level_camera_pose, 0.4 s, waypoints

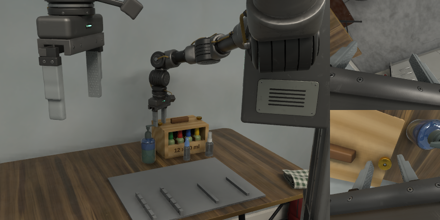R -23 540 1565, 0 100 0, -59 0 -81, 50. L -129 141 513, 0 100 0, -23 0 -97, 110. Base. Camera 1441, 0 29 96, 100 0 0
R494635641500600500441500419050 L468535378500600500477500403110 B500500500

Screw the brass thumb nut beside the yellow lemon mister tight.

R495624640500600500441500419050
